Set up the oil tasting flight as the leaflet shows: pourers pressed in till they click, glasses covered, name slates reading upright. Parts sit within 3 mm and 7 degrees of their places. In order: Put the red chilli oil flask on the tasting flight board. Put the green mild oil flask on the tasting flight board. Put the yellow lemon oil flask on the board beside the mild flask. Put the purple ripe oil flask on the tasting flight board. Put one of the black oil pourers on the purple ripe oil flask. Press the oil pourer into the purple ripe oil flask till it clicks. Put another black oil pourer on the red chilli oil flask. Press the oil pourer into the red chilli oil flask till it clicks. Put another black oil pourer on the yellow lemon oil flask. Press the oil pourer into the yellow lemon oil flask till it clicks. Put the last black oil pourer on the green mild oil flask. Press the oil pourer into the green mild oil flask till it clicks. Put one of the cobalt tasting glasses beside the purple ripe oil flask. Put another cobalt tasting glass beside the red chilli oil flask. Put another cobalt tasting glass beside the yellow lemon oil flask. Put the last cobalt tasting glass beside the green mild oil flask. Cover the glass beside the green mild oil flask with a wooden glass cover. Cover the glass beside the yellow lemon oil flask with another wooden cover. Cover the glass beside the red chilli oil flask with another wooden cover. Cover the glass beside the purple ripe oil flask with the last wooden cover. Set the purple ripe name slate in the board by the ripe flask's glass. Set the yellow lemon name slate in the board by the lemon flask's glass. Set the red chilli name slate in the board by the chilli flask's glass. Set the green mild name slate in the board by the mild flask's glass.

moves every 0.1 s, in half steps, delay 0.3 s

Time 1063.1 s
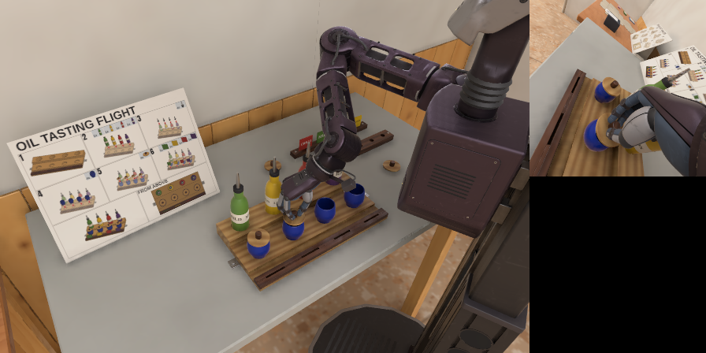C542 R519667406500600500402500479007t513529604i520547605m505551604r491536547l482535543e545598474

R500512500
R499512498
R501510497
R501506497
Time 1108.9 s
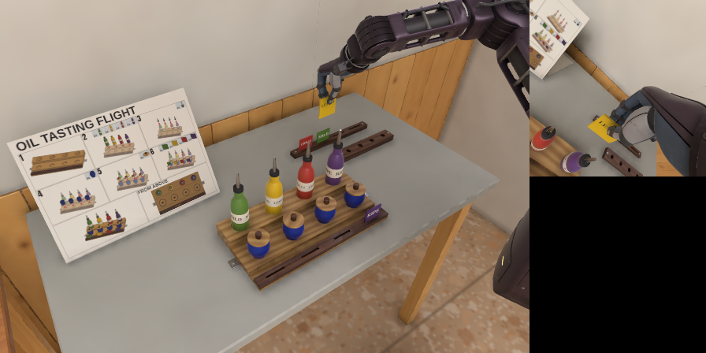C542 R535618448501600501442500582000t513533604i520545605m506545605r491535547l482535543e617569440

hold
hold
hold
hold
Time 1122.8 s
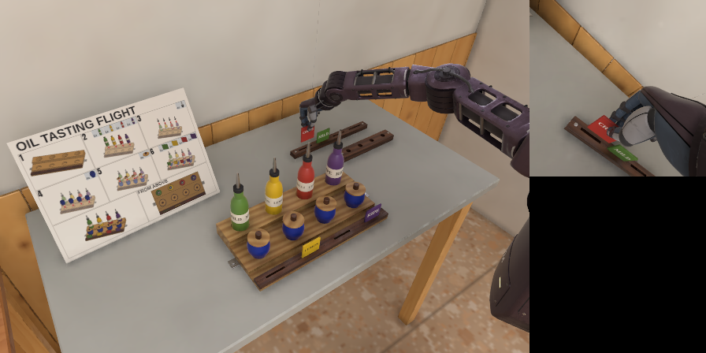C542 R534665495501600501447500584000t513532604i519543605m504544605r492534548l482534544e602606441

R571434447502500495500
R582458432502500495500
R584476424500500496500e601490503
R578488416500502496500e592500499
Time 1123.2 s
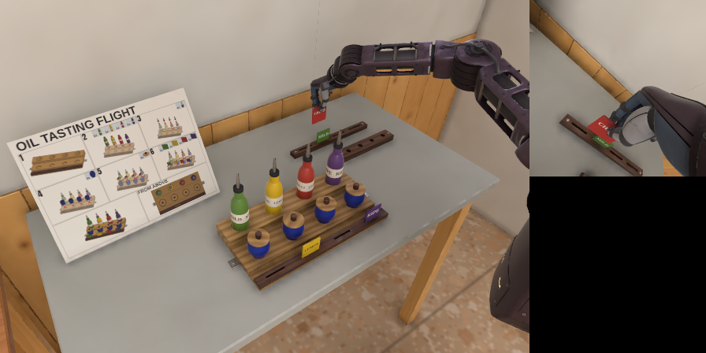C542 R542646489503600502447499585000t513532604i519543605m504544605r492534548l482534544e614593443

R571496411499502494500e575508497
R560506403501500493500e559514496
R549512395501500493500t501512495r500501499l500501499e541514497
R535516389e519504497
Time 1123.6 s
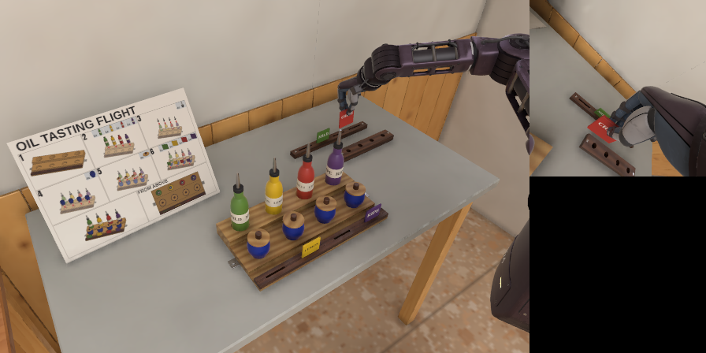C542 R558641474505600504448500585000t513532604i519543605m504544605r492534548l482534544e634590444

R518518387499502494500e492476497
R501522386e456446494
R487526389501500493500e426434492
R475528391501500493500e395432485
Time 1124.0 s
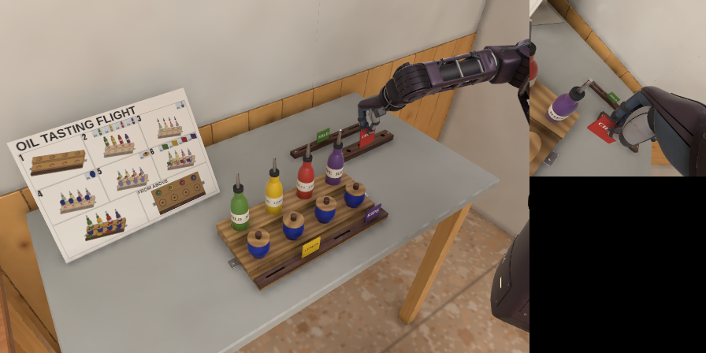C542 R568643453508600505448500586000t512532604i519543605m504544605r492535547l482535543e643592443

R464530392e370438471
R452532396500502496500e355440456
R447536403500502496500e349446435
R442540411e352458420
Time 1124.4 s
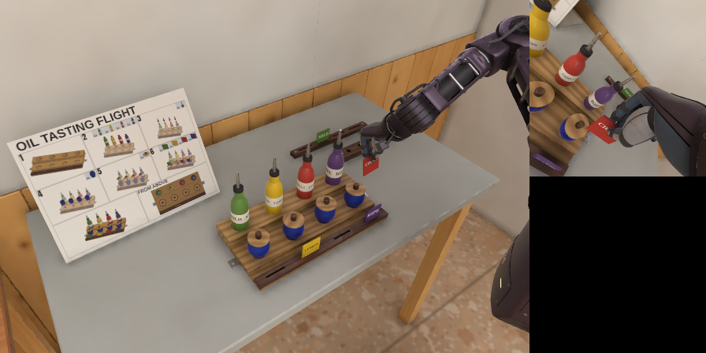C542 R564649432512599506449501586000t512532604i519543605m504544605r492535547l482535543e629580442

R444548419501500497500e369492426
R455562436501500497500e393530447
R468572456501500497500e418554468
R483566480e447552485
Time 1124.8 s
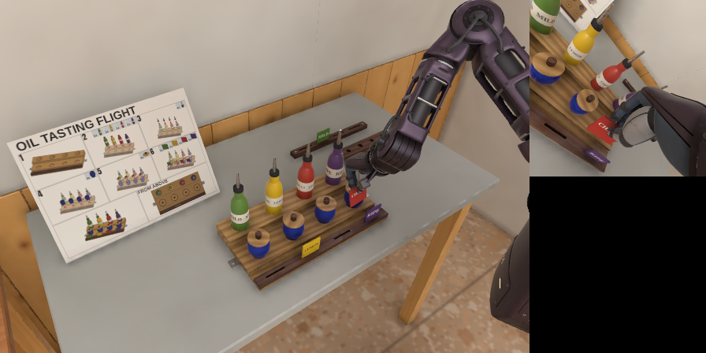C542 R553656413515599506450502586000t512532603i519543605m504544605r492535547l482535543e598569429

R494550492
R501528497
R503510496
hold
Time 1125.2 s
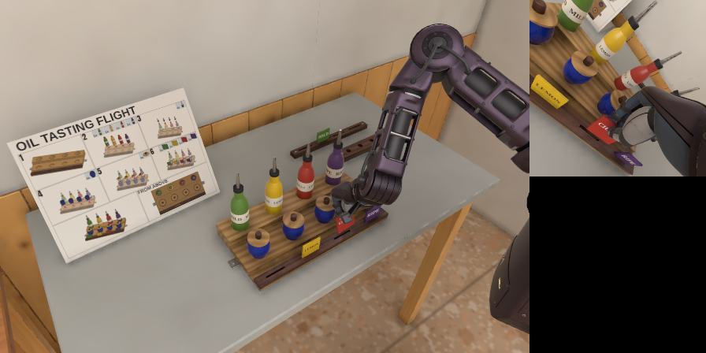C542 R548670405517598507450502586000t512532603i519543605m504544605r492535547l482535543e580577421

hold
hold
R500500496504498507500
R502500495506496515500
R502502495505496513500
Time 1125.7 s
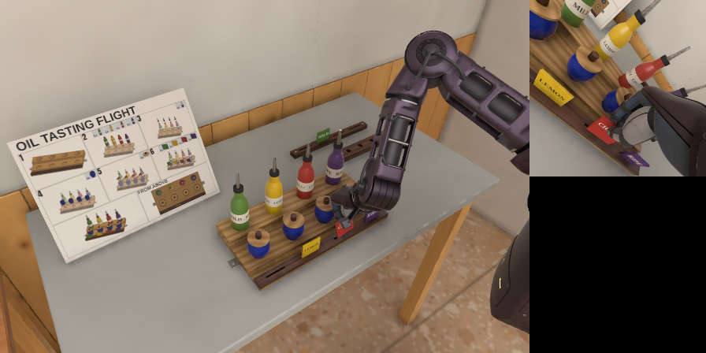C542 R548672405516598507450502586000t512532603i519543605m504544605r492535547l482535543e578580422

R501502497503498505500
R500504500
R498504501
R498504501
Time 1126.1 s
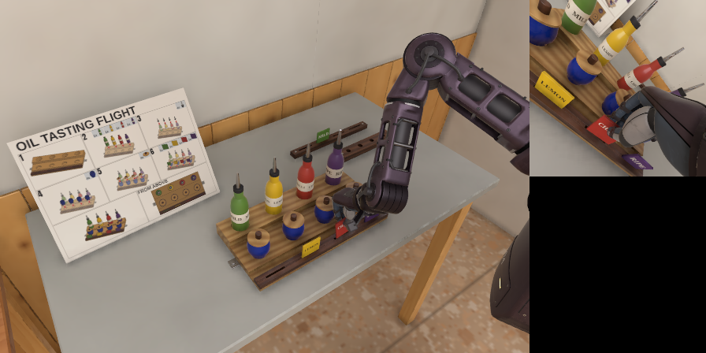C542 R548673405509599510448496585000t512532603i519543605m504544605r492535547l482535543e578581422

R497504499
R499504498
R501504497
hold
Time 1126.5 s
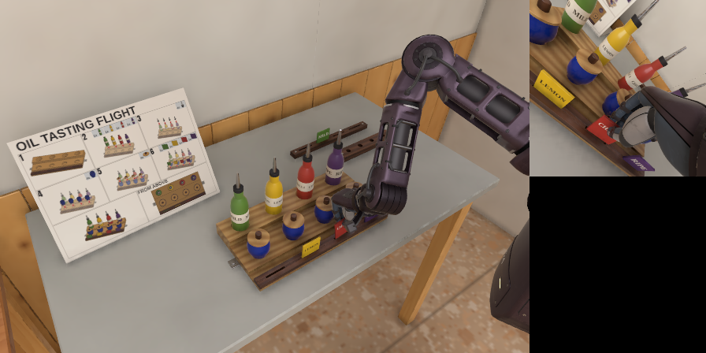C542 R547674406509599510448496585000t512532603i519543605m504544605r492535547l482535543e578582422

hold
hold
R498496496
R499490498
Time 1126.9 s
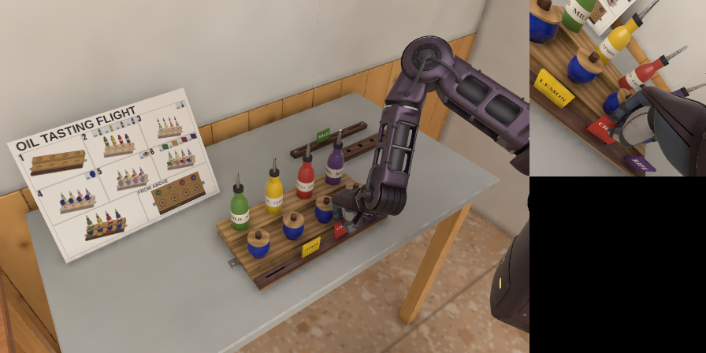C542 R547674406509599510448496585000t512532603i519543605m504544605r492535547l482535543e578583422

hold
R501496497
hold
hold
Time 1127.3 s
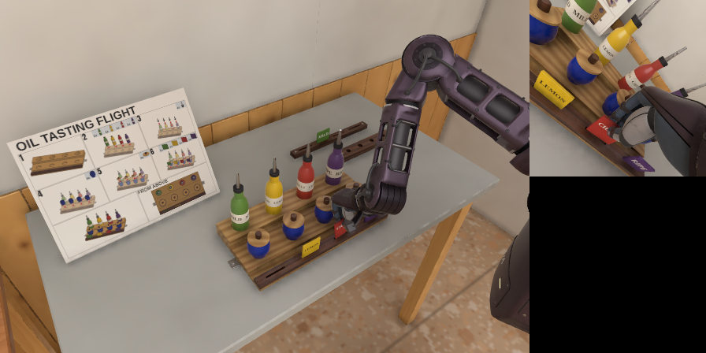C542 R547673406509599510448496585000t512532603i519543605m504544605r492535547l482535543e578582422

hold
R500502500
R501504502497500499500t501511496m500494497r499501500
R501506502
R500506500
R499506498
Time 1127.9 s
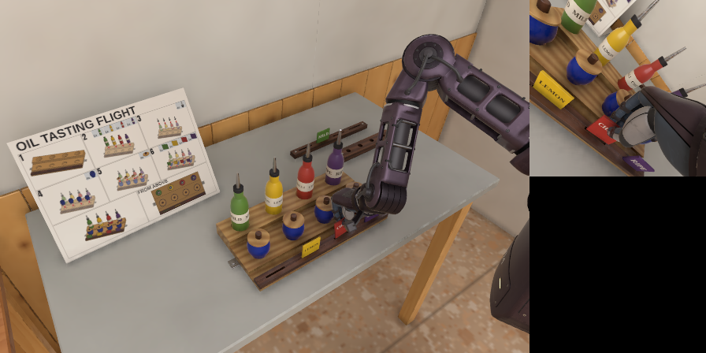C542 R547674406509599510448496585000t512532603i519543605m504544605r492535547l482535543e578582422

R499504498
hold
hold
hold
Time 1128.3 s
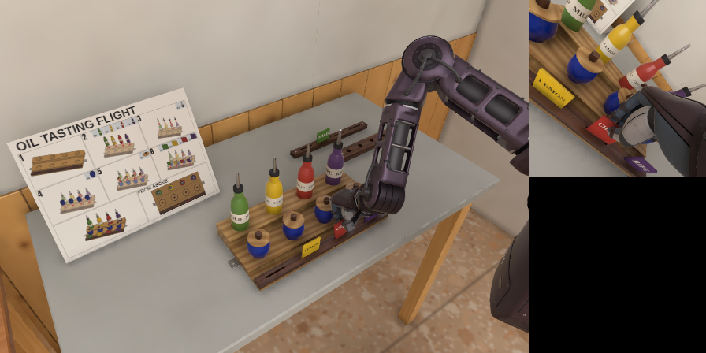C542 R547675406510599509448497585000t512532603i519543605m504544605r491536547l482535543e578583423

R501500497
hold
hold
R499500494506500503500e484494482
R499500489511500508500e473494469
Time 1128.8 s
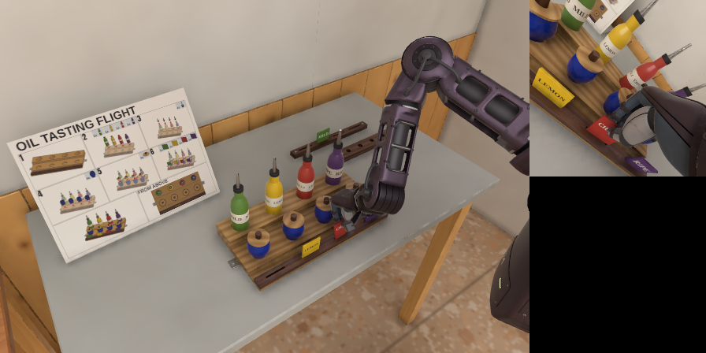C542 R547675406509599509448497585000t512532603i519543605m504544605r491536547l482535543e578583423

R502502490508500511500e478498475
R506508495503502514500e489504492
R510512502497502515500e502512508
R511514503492500515500e512518519
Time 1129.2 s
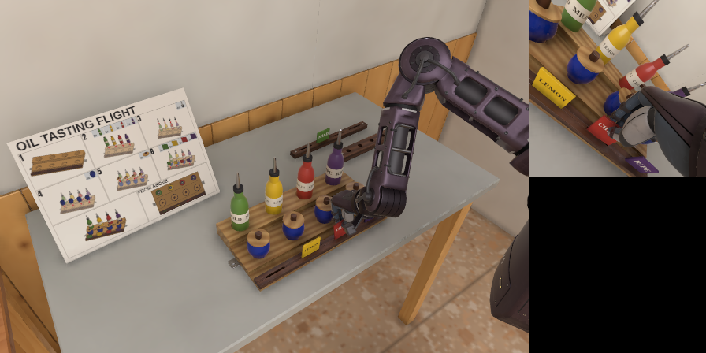C542 R547675406507599512448493585000t512532603i519543605m504544605r491536547l482535543e576583420

R507508501495500512500
hold
hold
hold
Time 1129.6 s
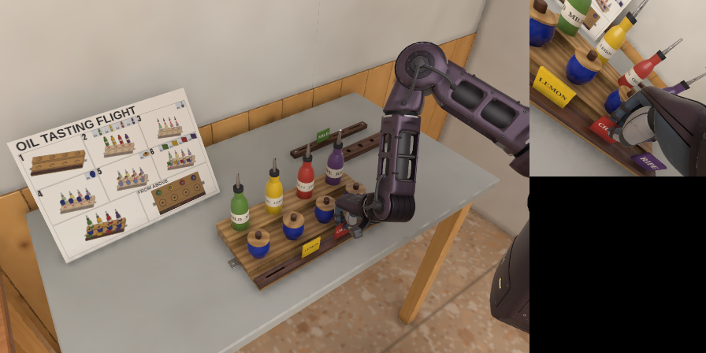C542 R548678406497599511450489586000t512532603i519543605m504544605r491536547l482535543e575585421

Rt501506499i499496499m500497499
Rt501500500i500499500m500499500
Rt500498500i500502500m500502500
R499500498t500496500i500506501m500504500
R499492498t500493500i500510500m500510500r500500501l500500501
R499478498t500493500i500510499r500499504l500498504
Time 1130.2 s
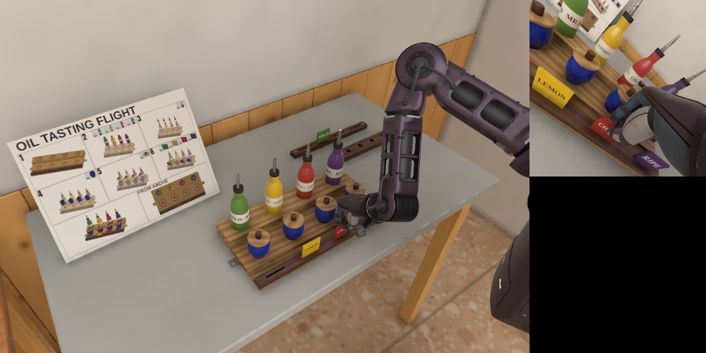C542 R549678406495599510450488586001t512531604i520544606m505545605r491536547l482535543e576585421

R501460497t501498500i500506499m500505500r500499503l500499503
R503442501r500499505l501498503e528446501
R506420511499498498500m501500500r500500503l501500504e550424505
R511404521e575412510
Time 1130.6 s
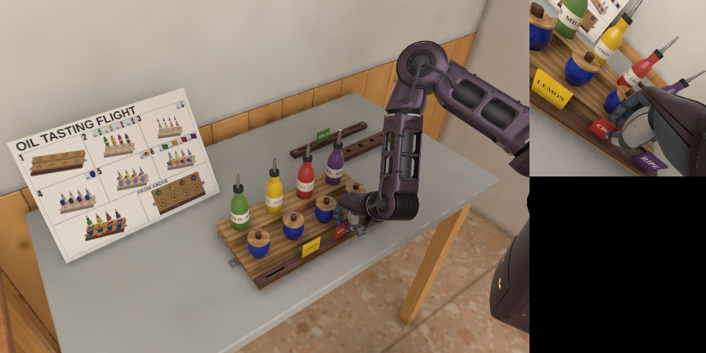C542 R548676406495599510450488586015t512525604i519552606m505553605r491535549l482534544e577584421

R518400538497500499500t500500501r500500502e601416520
R526406554497500499500l500500501e621432529
R528418571e640468547
R530434584499498498500r500499501e646510559
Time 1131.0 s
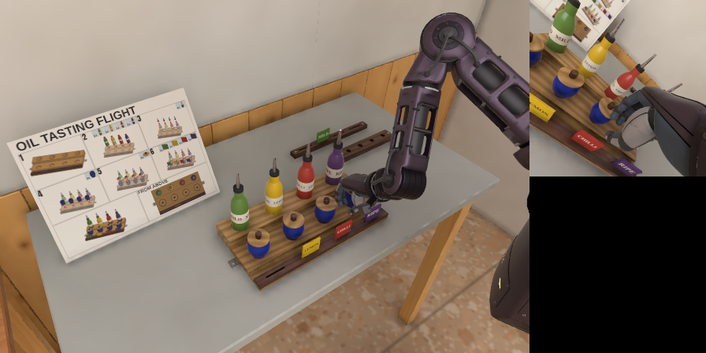C542 R549661408495599510449489585016t513525604i520554605m505554605r491535553l482533549e586570423

R530450597496498497500e647544561
R527462603e631560551
R521476609499500498500e606568539
R515486610499498498500e584576531
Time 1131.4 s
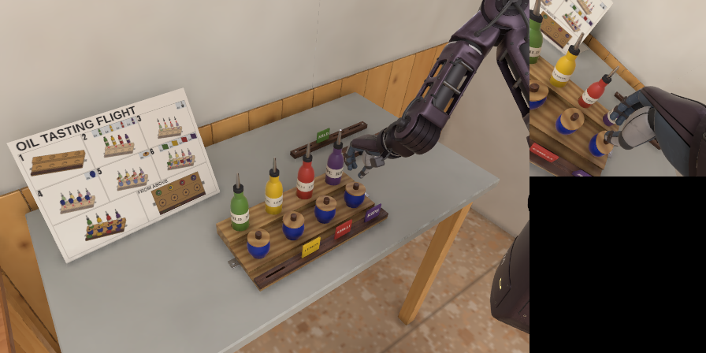C542 R555644422495600508449491585017t513525605i520554605m506554605r491534555l482533550e614563431

R507496613498498496500e563580526
R503506614e538576521
R496514613499500498500e516564517
R489520612499498498500e500552513
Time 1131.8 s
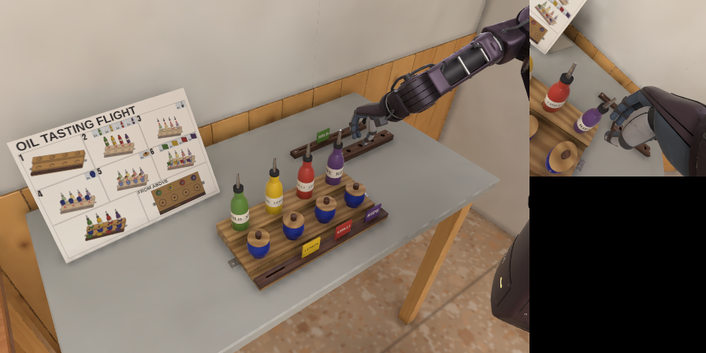C542 R560639444496600505448494585017t513525605i520554605m506554605r491534555l482533550e637576440

R483528610e481544512
R478534604500498500500e465536511
R471542599499500498500e448526509
R466550595499498498500
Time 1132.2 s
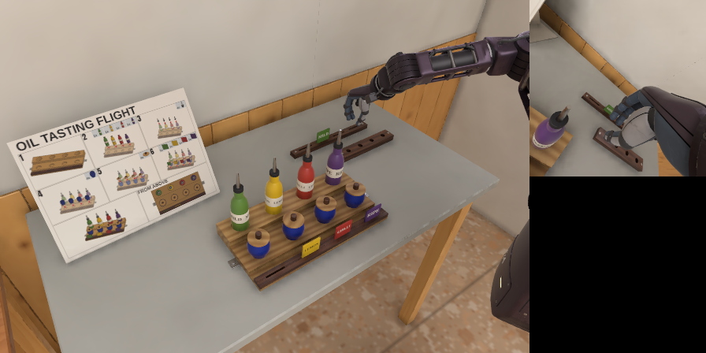C542 R560641468498600503447497585017t513525605i520554605m506554605r491534555l482533550e641589443

R461560590
R461568581
R466576565500500500500
R471576544
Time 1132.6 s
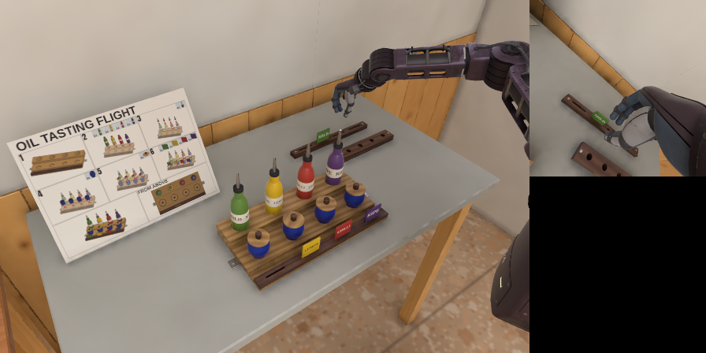C542 R555649489500600501446500584017t513525605i520554605m506554605r491534555l482533550e631595445

R481568524
R488552506
R495530498
hold
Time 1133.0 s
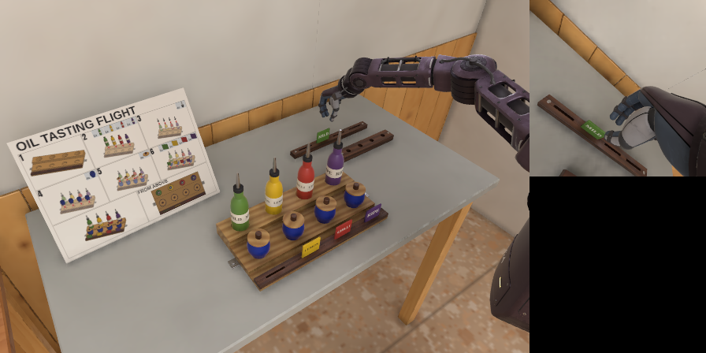C542 R550664504500600499446501584017t513525605i520554605m506554605r491534555l482533550e615604445

hold
hold
hold
R497516495
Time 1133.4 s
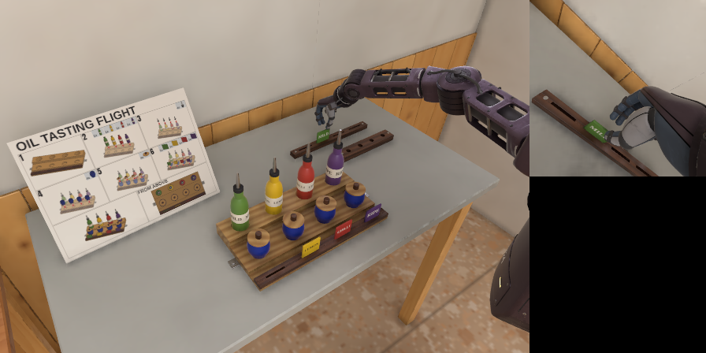C542 R548671505500600500446500584017t513525605i520554605m506554605r491534555l482533550e611609444

R497530495
R500534496
R500528496
R500516496
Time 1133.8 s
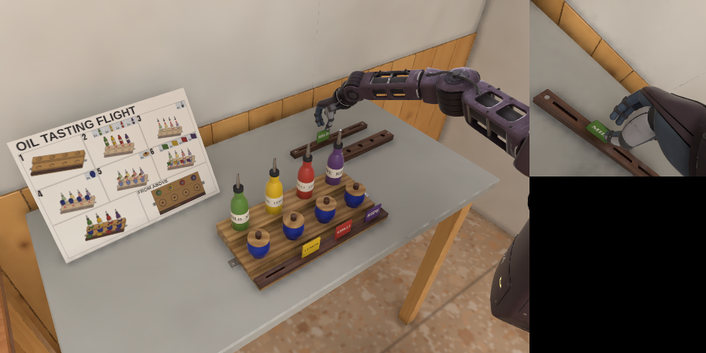C542 R548674505500600500446500584017t513525605i520554605m506554605r491534555l482533550e610609444

hold
hold
hold
Rt500506500i500495500m500495500
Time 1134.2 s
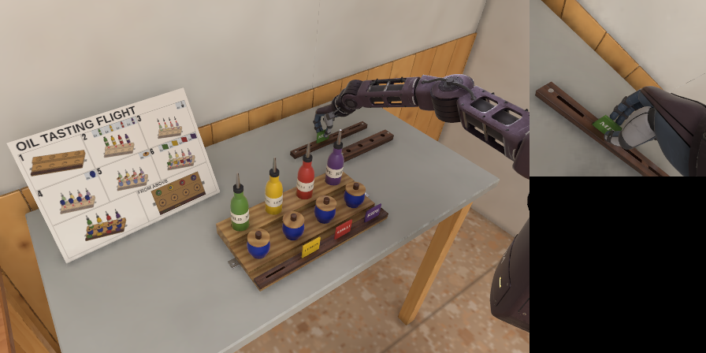C542 R548679505500600500446500584017t513525605i520554605m506554605r491534555l482533550e608613443

hold
Rt500507500i500495500m500494500
Rt500506500i500495500m500494500
Rt500506500i500495500m500494500
Ri500495500m500494500
Rt500503499i500495500m500498499
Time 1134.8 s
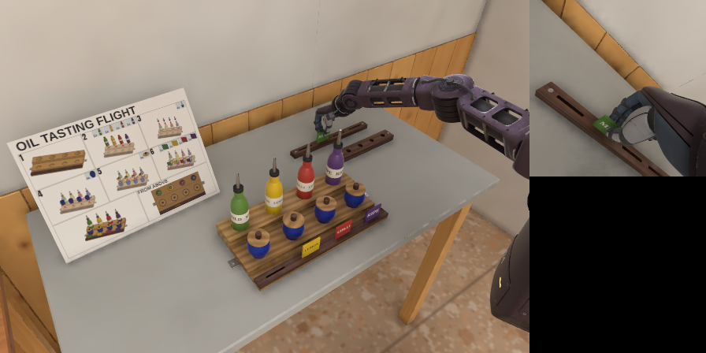C542 R548679505500600500446500584006t513530605i520550605m506549605r491534555l482533550e608613443

Rt501510497i500498499m499496498
Rt501515494i499496497m499494496r500500498l500500498
Rt502518493i498495497m499493496l501500498
R501494497i498494497m499492496r500500497
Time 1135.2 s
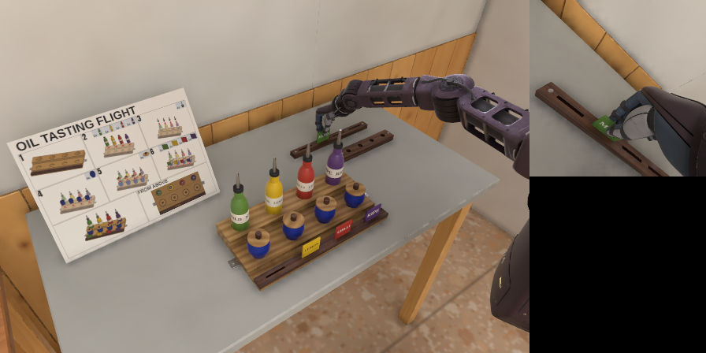C542 R548679505500600500446500584001t513532606i520546606m506545607r491534555l482533550e608613443

R501486497t501515494i498493497l501501498
R501482497r500500498
Rr500500498l500500498
hold
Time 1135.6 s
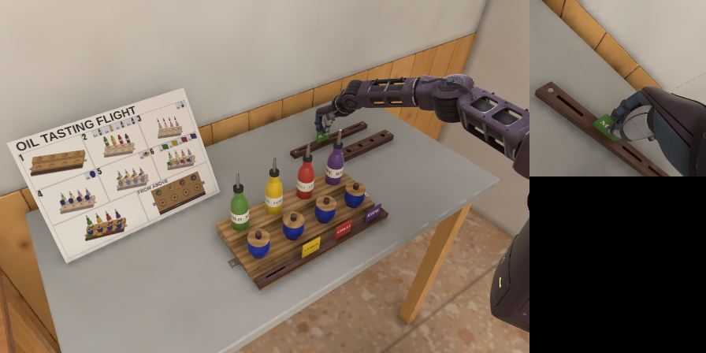C542 R548679505500600500446500584000t513534605i520546605m505546606r491534553l482533548e608613443

Rt502515494r500500498l500500498
hold
R501494497r500501498l500501498
R500472496e504478503
R502446495
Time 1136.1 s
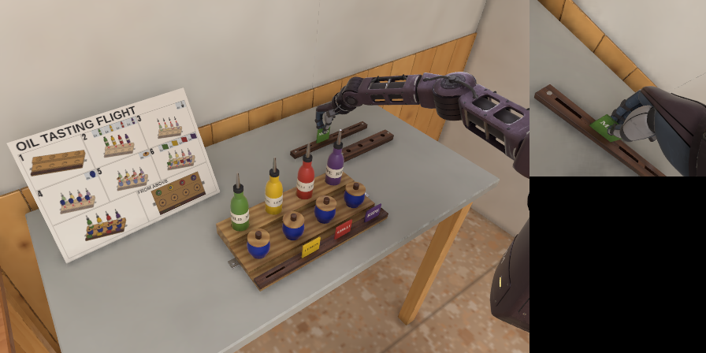C542 R548677505500600500446500584000t512534605i519546605m505546606r492534550l482533545e609612443

R502416490501500497500
R502400486m500492496r500501499l500501499
R500388475
R502390465501500497500
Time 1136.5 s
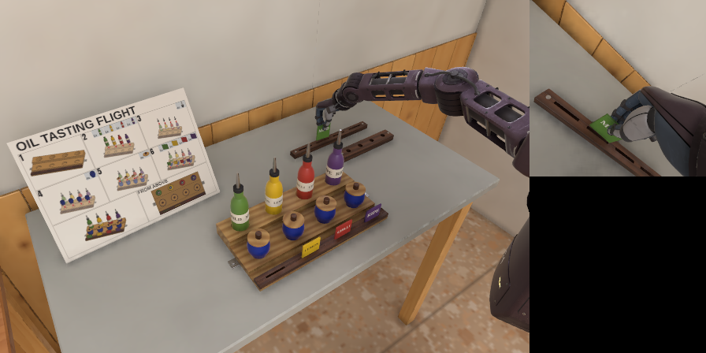C542 R547672505500600500446500584000t512534605i519546605m505546606r492534548l482534543e610608444

R501394454e532440497
R500400444501498497500
R500408430
R500416419500500496500
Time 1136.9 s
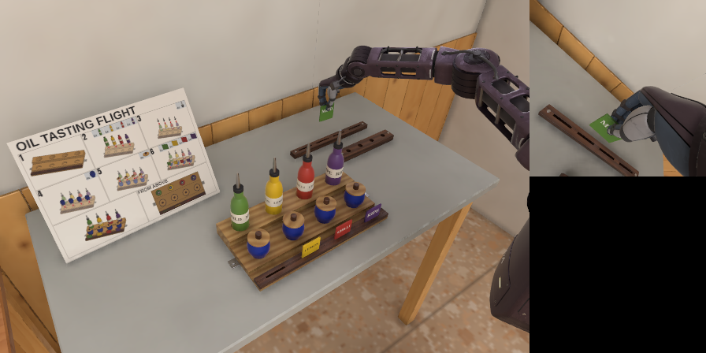C542 R548651501502600501446500584000t513534605i519546605m506546606r492535548l482535543e617597444

R496430407500500496500
R493440400500500496500
R489452393e504466491
R485464390500500496500e495462487
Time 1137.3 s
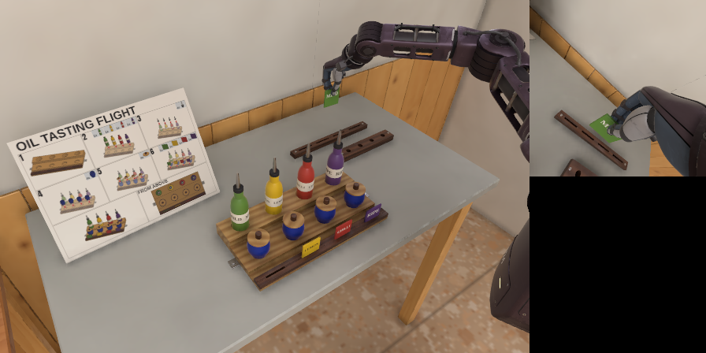C542 R548632488503600502445500584000t513534605i519546605m506546606r492535547l482535543e623587443

R483476385500498496500e484454482
R477486383500498496500e474446475
R474496385500500496500e462444470
R471504384500500496500e452444464
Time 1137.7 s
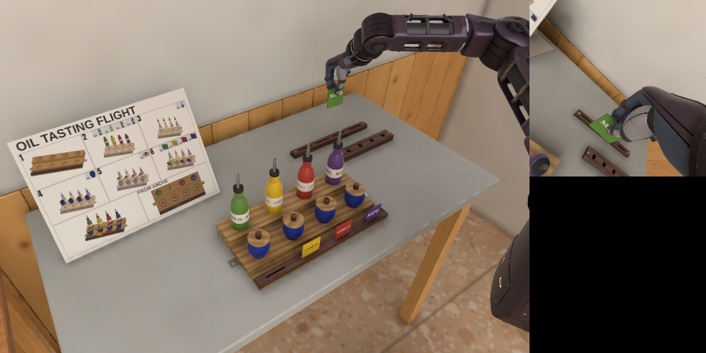C542 R546622468505600503445500584000t513534605i519546605m506546606r492535547l482535543e625580441

R467512386500500496500e443450460
R466518387500498496500e435450453
R464526392e427458448
R461530396500500496500e424472450
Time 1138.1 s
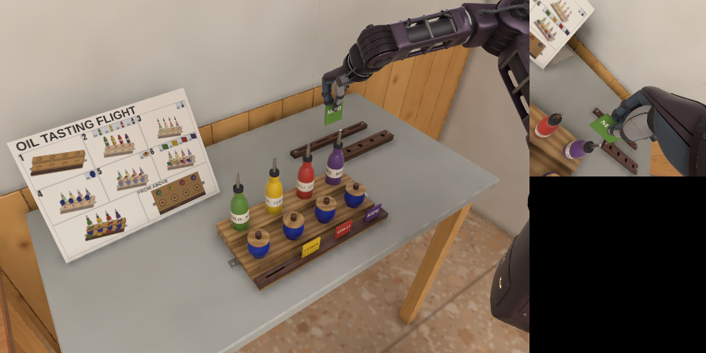C542 R541621445508600504445501584000t513534605i519546605m506546606r492535547l482535543e617569435

R459536400e417486449
R455540402501500497500e415486436
R453546405501498497500e414494430
R452550408e416510434
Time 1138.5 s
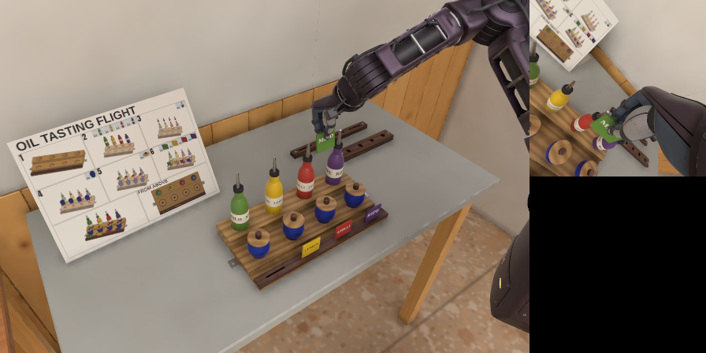C542 R533626423510599504445502583000t513534605i519546605m506546606r492535547l482535543e603560425

R453556410499500498500e417526440
R452560417501500497500e420538442
R452566421e422548442
R451572424501498497500
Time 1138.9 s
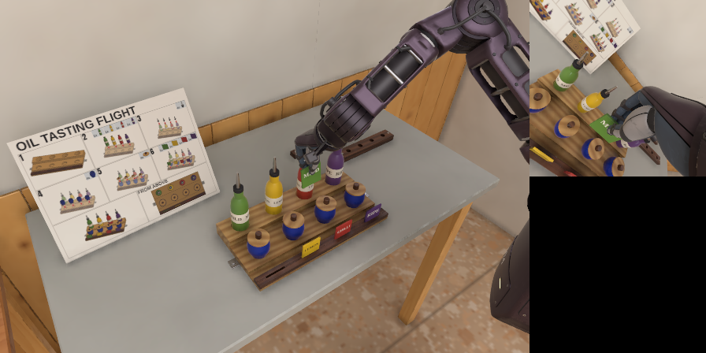C542 R524635404513599505444503583000t513534605i519546605m506546606r492535547l482535543e585559412

R455578431t500514495m499491495r500501499e434580460
R459586438e441602477
R467588454500500500500e453614493
R476586467e465606493
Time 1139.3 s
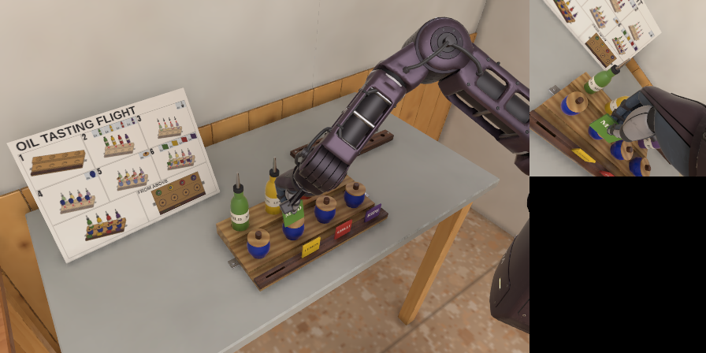C542 R514648388515599506445504583000t513534605i519546605m506546606r492535547l482535543e568569400

R488572481500500500500e479580495
R495552491e489552497
R501528497
R502510499
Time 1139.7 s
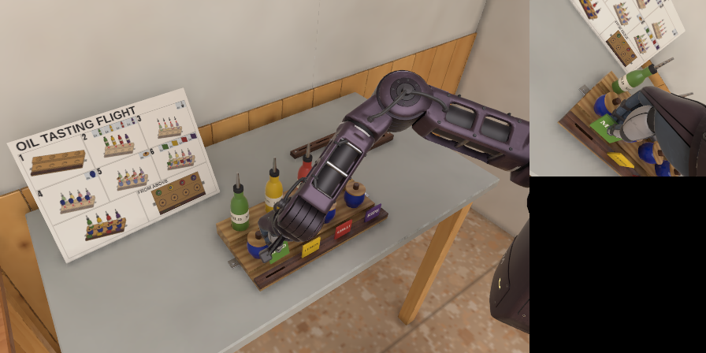C542 R506666378516598506444505583000t512534605i519546605m506545605r492536547l482535542e558590396

hold
hold
hold
hold
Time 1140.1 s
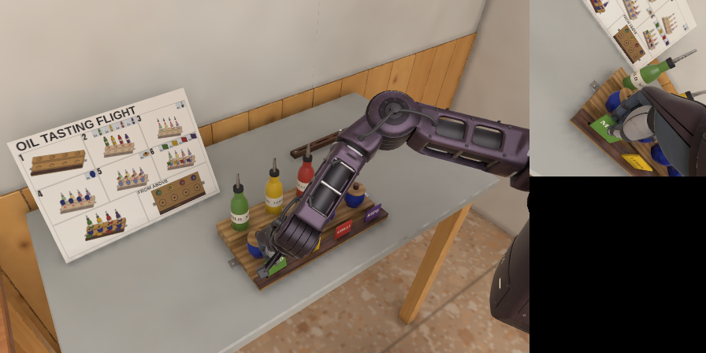C542 R506673377516599506444504583000t512534605i519546605m506545605r492536547l482535542e557597396

hold
R502500499
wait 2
R503500501498494501500
R503498501494490501500e510502524
R501500502494492501500
Re507514517
R500502500t501515494i500494498
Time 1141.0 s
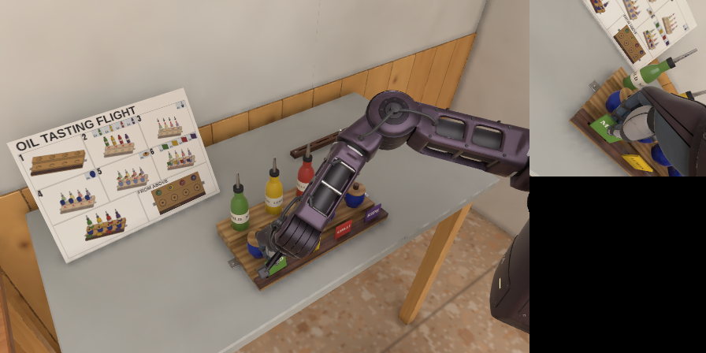C542 R506673377516599505443505582000t512534605i519546605m506545605r492536547l482535542e557597396

R500504500
R500504500
R500504500e499512503
R500504500
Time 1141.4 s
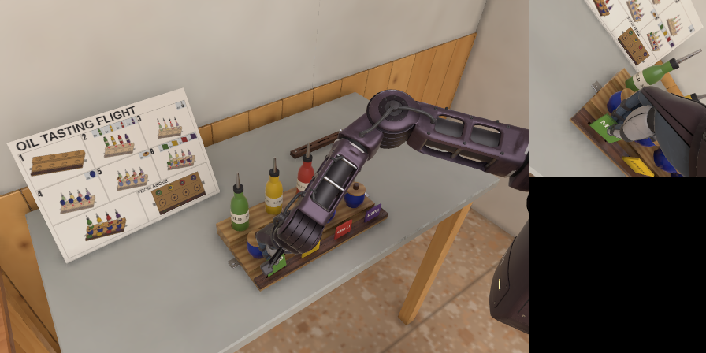C542 R506674378515599503440507580000t512534605i519546605m506545605r492536547l482535542e558599400

R502506499
hold
hold
hold
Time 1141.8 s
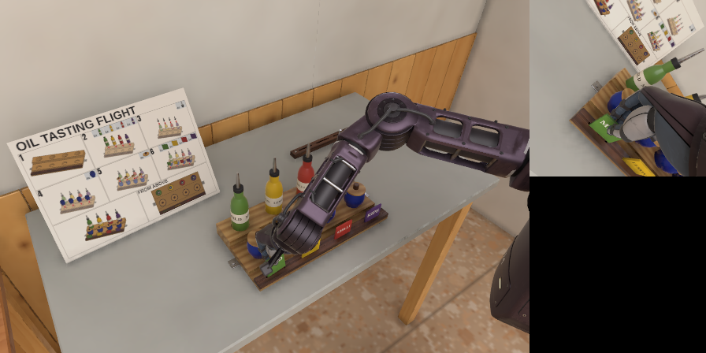C542 R506675378515599503440507580000t513534605i521546605m506545605r492536547l482535542e558601400

R498494496
R500488496
R501488497
hold
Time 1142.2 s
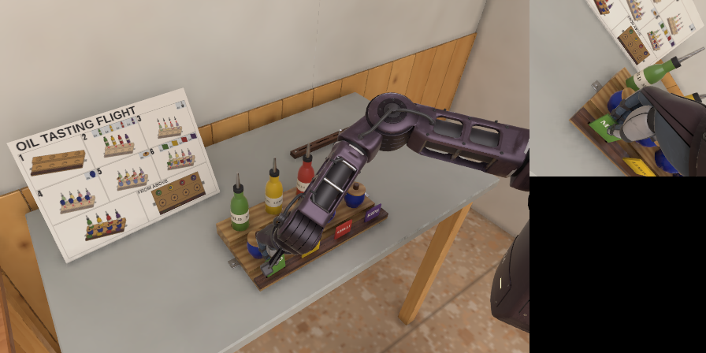C542 R506675378515599503440506580000t513534605i521546605m506545605r492536547l482535542e558601400

hold
hold
R503500496503500501500e499490494
R502500495503502501500e496490488
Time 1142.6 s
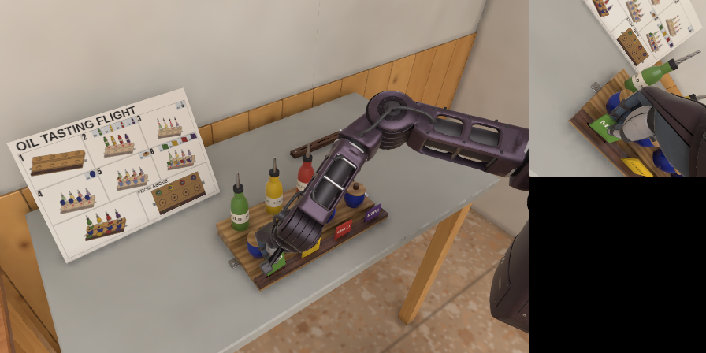C542 R506673378515599503440507580000t513534605i521546605m506545605r492536547l482535542e559600401

R502500495
R501502497
hold
R500504500t502515495
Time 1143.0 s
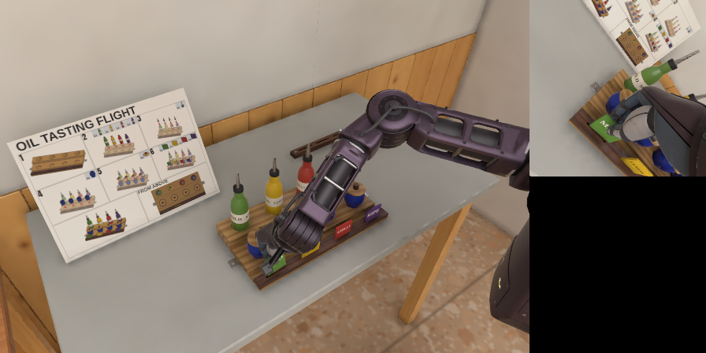C542 R506673378515599504441506580000t513534605i521546605m506545605r492536547l482535542e558599399

R501504502
R501504502
R500504500
R499504498
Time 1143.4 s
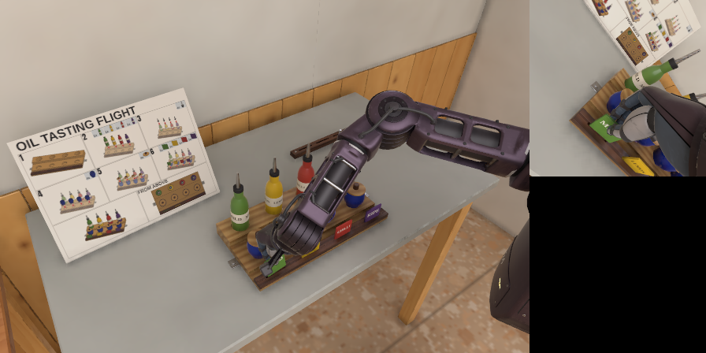C542 R506674378515599504441506581000t513534605i521546605m506545605r492536547l482535542e558599399

R501504497
hold
hold
hold
